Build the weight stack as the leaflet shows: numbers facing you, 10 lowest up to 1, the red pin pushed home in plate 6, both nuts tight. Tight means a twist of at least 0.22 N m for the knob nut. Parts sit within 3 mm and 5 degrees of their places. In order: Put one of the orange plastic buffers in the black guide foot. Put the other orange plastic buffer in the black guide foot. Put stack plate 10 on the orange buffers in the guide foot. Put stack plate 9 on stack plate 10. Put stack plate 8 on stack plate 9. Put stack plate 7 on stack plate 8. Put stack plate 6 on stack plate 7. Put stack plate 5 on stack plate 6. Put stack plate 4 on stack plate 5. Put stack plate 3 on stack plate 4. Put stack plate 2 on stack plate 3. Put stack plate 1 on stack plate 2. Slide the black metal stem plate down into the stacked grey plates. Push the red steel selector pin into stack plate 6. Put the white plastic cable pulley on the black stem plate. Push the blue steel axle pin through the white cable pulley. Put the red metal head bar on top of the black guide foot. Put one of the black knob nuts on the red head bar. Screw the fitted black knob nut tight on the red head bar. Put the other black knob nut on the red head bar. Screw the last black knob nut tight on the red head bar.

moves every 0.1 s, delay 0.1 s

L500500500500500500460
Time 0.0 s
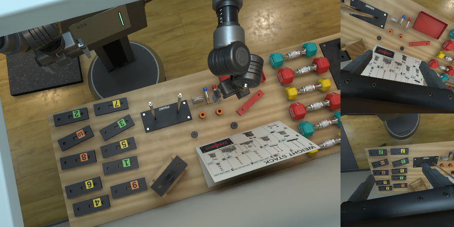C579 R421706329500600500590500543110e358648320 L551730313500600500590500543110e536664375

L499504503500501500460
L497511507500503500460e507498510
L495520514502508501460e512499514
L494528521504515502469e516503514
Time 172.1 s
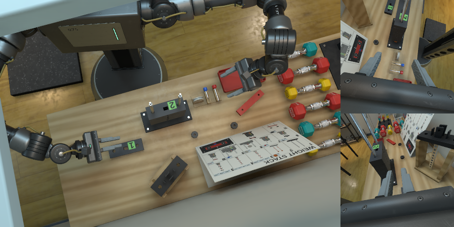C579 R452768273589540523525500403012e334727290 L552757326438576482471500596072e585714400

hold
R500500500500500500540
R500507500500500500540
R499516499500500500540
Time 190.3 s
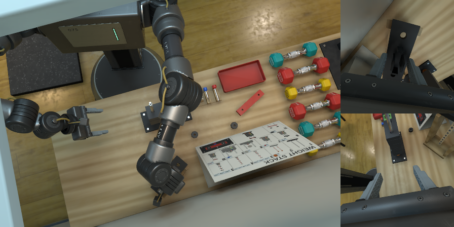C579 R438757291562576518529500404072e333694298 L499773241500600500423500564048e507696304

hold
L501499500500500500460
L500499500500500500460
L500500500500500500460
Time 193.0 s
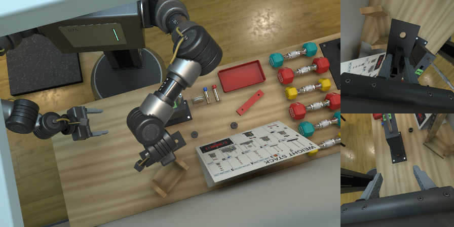C579 R438757291562576519529500404072e333694298 L493738267501600500453500588025e517665326

L507461540500512500500e511475539
L506470543500507500500e517481538
L504479547500504500500e523486537
L500490549e527492534
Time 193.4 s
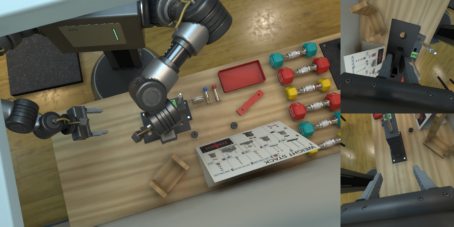C579 R438757291562576519529500404072e333694298 L496724283501600500470500595025e522655343

L497497548e527497529
L497500542e524500524
L497500533e518501518
L497500521e511501512
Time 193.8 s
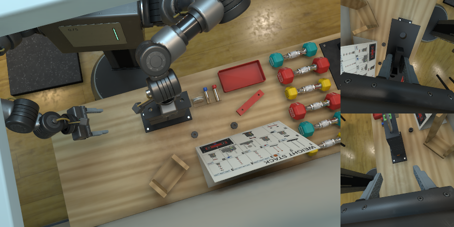C579 R438757291562576518529500404072e333694298 L496723302501600500471500596025e533653354

L498499512e505500507
L498498505e501499503
Le500499502
hold
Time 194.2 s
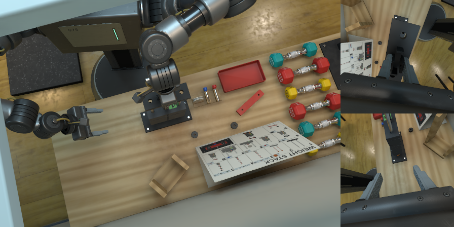C579 R438757291562576518529500404072e333694298 L495724308501600500471500596025e537654357

hold
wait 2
L498495502
hold
hold
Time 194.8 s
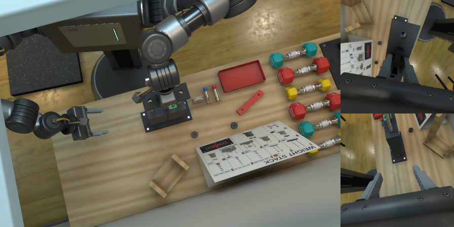C579 R438757291562576518529500404072e333694298 L495724308501600500471500596025e537654357

hold
L499498502
L498501502
L498506502500500499500
L499509502
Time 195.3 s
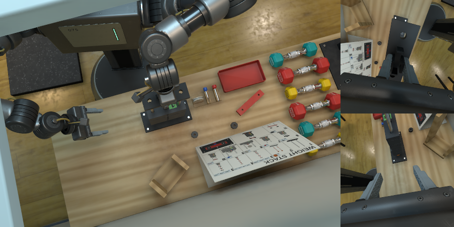C579 R438757291562576518529500404072e333694298 L495725309501600500471500596025e537654357

L499511501
L499512501
L499512501e504505495
L500511501e504505496
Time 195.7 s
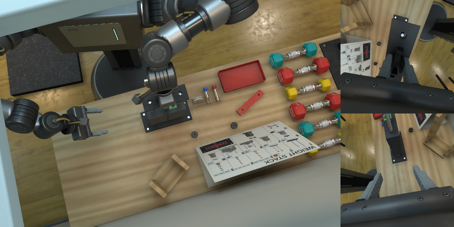C579 R438757291562576518529500404072e333694298 L494731309501600500471500596025e539657354

L500508502e503504497
L499505502e502502498
L499500501e500500499
L499497501e499499501
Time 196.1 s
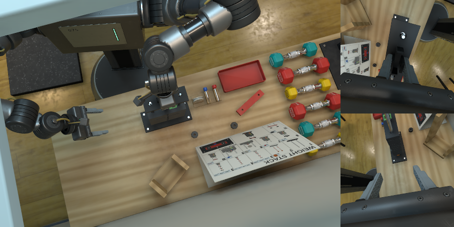C579 R438757291562576518529500404072e333694298 L494737309501600500471500596025e541659352

Le499498502
hold
hold
L499501501
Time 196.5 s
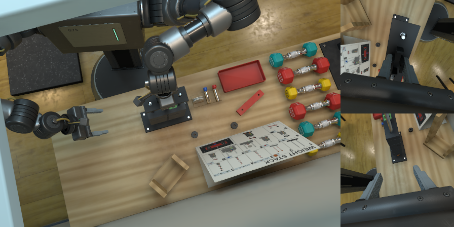C579 R438757291562576518529500404072e333694298 L494737309501600500471500596025e541659352

L499508501
L499518501e504508491
L499528501e505512486
L499538501e505516481
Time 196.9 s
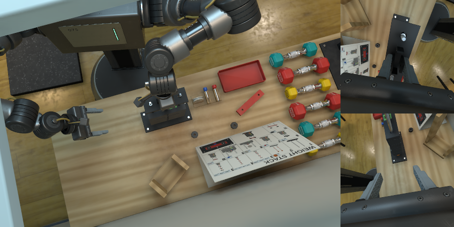C579 R438757291562576518529500404072e333694298 L494742309502600500471500596025e542661350

L499543501e505519477
L500542501e503520477
L500536501e501518480
L499526501e500513485
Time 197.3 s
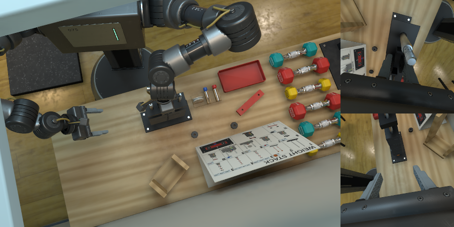C579 R438757291562576518529500404072e333694298 L494760309502600500471500596025e544669340

L499515502e499508491
L499506502e499503496
L499500502e499501499
Le499501499
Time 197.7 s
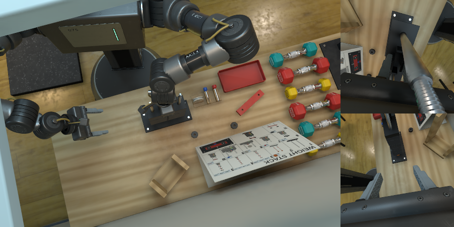C579 R438757291562576518529500404072e333694298 L494769309501600500471500596025e544674335

hold
hold
L499496500
hold
hold
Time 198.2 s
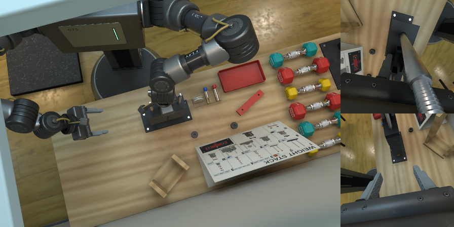C579 R438757291562576518529500404072e333694298 L494769309501600500471500596025e544674335

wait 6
L499499501500500500516
hold
hold
hold
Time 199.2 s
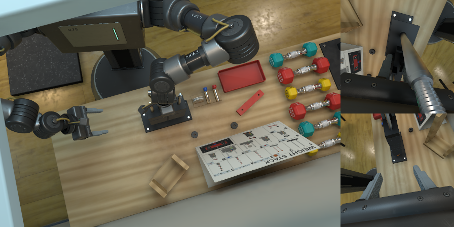C579 R438757291562576518529500404072e333694298 L494769309501600500471500596030e544674335

hold
hold
R497499500500500501500 L501498500
R490497499 L500492501
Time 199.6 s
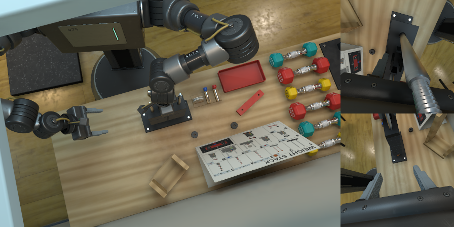C579 R438757291562576518529500404072e333694298 L494769309501600500471500596041e544674335

R478493497499502503500 L500479501
R465490495498505505500 L500464501
R453488493498508509500 L501454498499501501500
R445487492498510513500 L505455493499501502500e502483525
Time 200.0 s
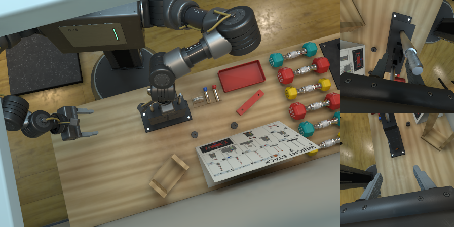C579 R427754289558580514524500403072e327691301 L495758309501600500471500596041e544670340

R445486491498511514500 L512466483499502505495e507492520
R453488492498509512500 L521483473499504507500
R465491493499507509500 L528500462498505510500
R479495495500504506500e494489512 L533512455497506512500
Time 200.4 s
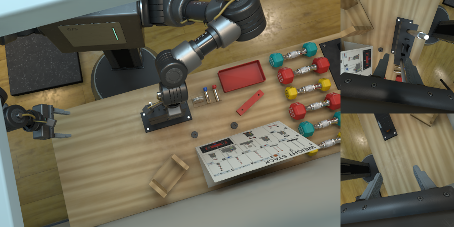C579 R406749287546589505511500401072e318683311 L500746301493600498475500597036e548667348

R489498497 L535519456497506513500e527536491
L534522463497506513500e526537491
L528525479497506513500e528538498
L520528499497506513500e533541509
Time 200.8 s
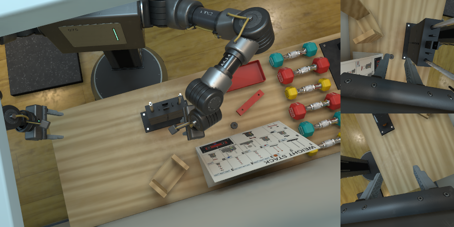C579 R402748285542590504508500400072e316681315 L514754284474597497484499599036e558680345

L513528516497505511500e534540518
L509526528498504509500e531533525
R500499501 L504521528499503506500
L501514520
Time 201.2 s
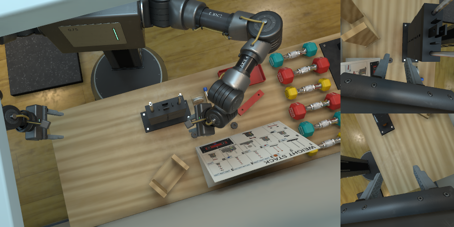C579 R402748285542591504508500400072e316680315 L519765291460592496491500600036e571695351

L500507510500501501500
L500502503
hold
L500500501
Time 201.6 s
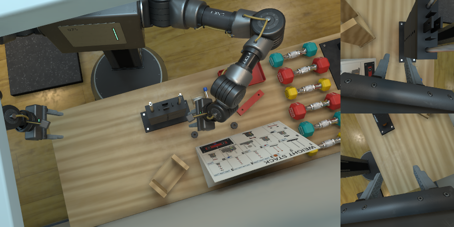C579 R401748285542591504508500400072e316680315 L519768295458591496492500600036e575699355

hold
B500500501
B499500507
B499500518
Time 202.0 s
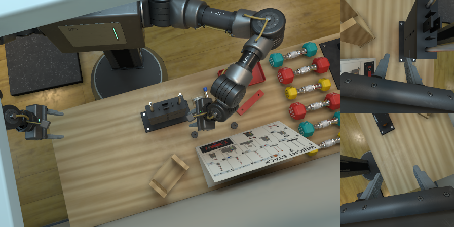C579 R402748286542591504508500400072e316680315 L520768295458591496492500600036e575699356

B498500532
R502499501 L502500501 B497500544
R503499501 B495500555
L502500502 B495500563
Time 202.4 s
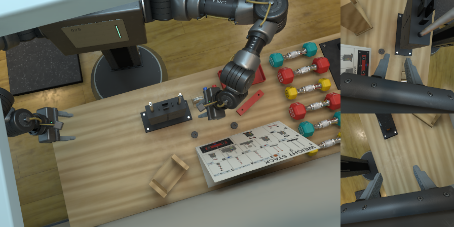C579 R414748284542590508519500402072e324680306 L530768307459591492481500598036e578699369

B494500569
R500500500 L500499501500499500500 B494500575
B494500575
B495500575
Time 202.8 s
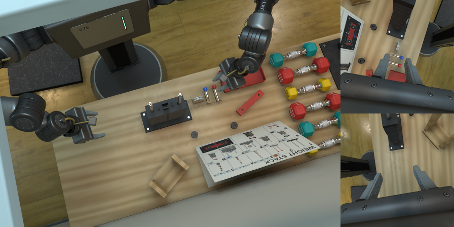C579 R439748287539591517539500408072e345680290 L548768334462591483460500592036e581699404

B495500574
B495500567
B495500559
B496500550
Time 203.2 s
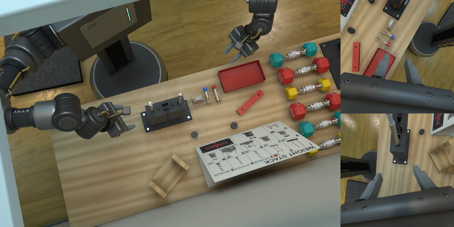C579 R463748295534591525558500418072e371680277 L560768363466591475442500581036e577700440

R498500499 L499500499 B497500539
B498500526
L499500498 B499500513
R498500499 L499500498500501500500
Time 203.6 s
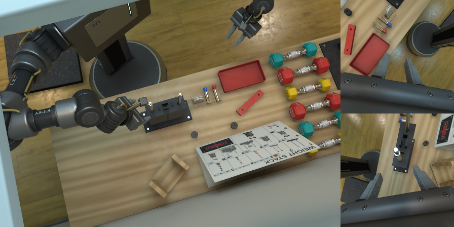C579 R474748301532591528566500425072e387680273 L563768379469591472434500575036e571700459

L499500498
hold
hold
hold
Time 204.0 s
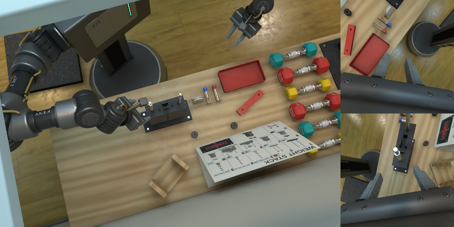C579 R473748300532591528566500425072e387680273 L562768378468591472434500575036e571699460

L498507496500499500500
L496515489500497500500
L493525481500490501500
L491534475499483501500
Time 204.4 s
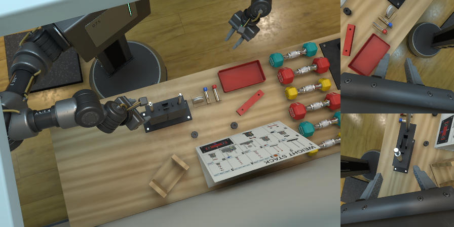C579 R473748301532591528566500425072e387680273 L561772375469591471432500573036e572701458

L490540471498474501500
L491542469497466501500
L491541468496462501500e507519479
L491542468496461501500
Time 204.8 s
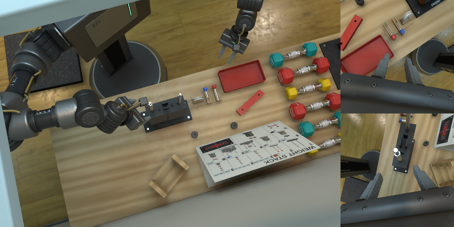C579 R473748301532591528566500425072e387680273 L558788363481590460409500542036e575709452

L492542469496461501500
L493541470496463500500
L493538473497469500500
L493532477497476499500e498517452
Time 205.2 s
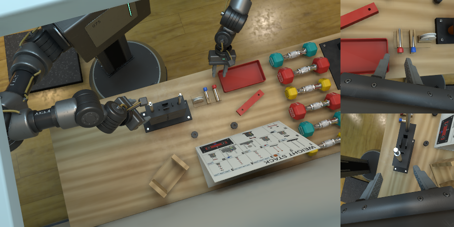C579 R473748301532591528566500425072e387680273 L555806351504588452400500491036e578717437

L495523484498485499500e497512465
L496513490499493499500e497506478
L498506496
hold
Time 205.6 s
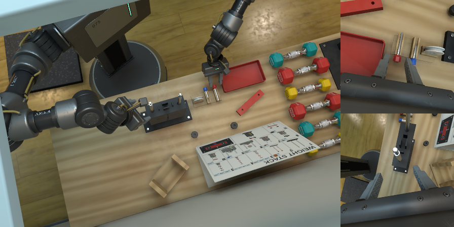C579 R473748300532591528566500425072e387680273 L553814345514586452404500472036e577722422

hold
L500500500
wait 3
L502500500
hold
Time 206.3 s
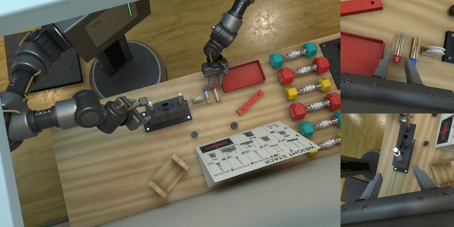C579 R473748301532591528566500425072e387680273 L553814345514586452404500472036e577722421

hold
hold
L499505500
L498511500
L498516500
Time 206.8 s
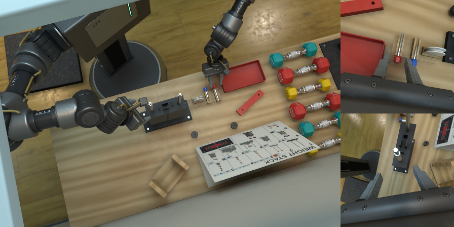C579 R473748301532591528566500425072e387680273 L553815345514586452404500472036e577723421

L499517499
L499514499
L500508500
hold
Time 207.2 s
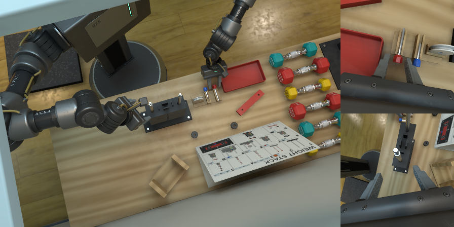C579 R473748301532591528566500425072e387680273 L553822345514586452404500472036e577728420

hold
hold
L500500500500500500464
hold
hold
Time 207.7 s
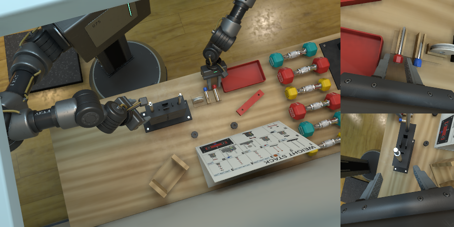C579 R473748301532591528566500425072e387680273 L553822345514586452404500472036e577729420

hold
hold
hold
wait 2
L499492500
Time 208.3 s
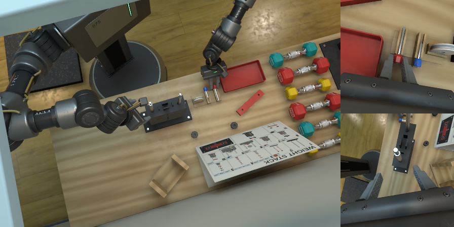C579 R473748301532591528566500425072e387680273 L553822345514586452404500472019e577729420

L498482500
L493468499
L487458498e495465492
L478449497e491455486
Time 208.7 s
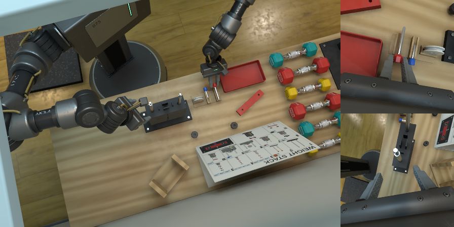C579 R473748301532591528566500425072e387680273 L551813345514586451404500472019e577724420

L471445496e486448481
L466444495e480446476
L463445494e475443476
L462446495e470443479
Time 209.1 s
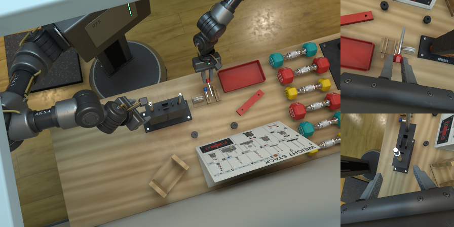C579 R473748301532591528566500425072e387680273 L539791343514586451404500472019e571704413

L461446495e466443483
L459449494e462446485
L455452494e458449485
L450461494e454455482
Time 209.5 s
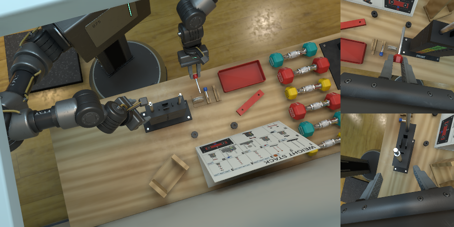C579 R473748301532591528566500425072e387680273 L523770340515586452404500472019e557681405

L446468492500500501500e450460479
L443476492e448467477
L444484492e447474476
L454500494500500500500e455488472
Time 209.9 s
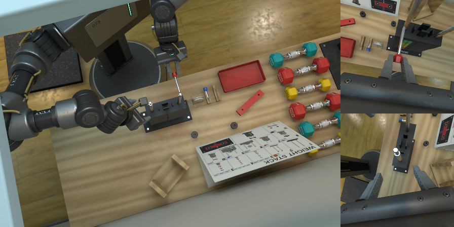C579 R473748301532591528566500425072e387680273 L500757338514586452404500472019e537664397

L466517495e465501468
L481538497
L493553498
L498562500
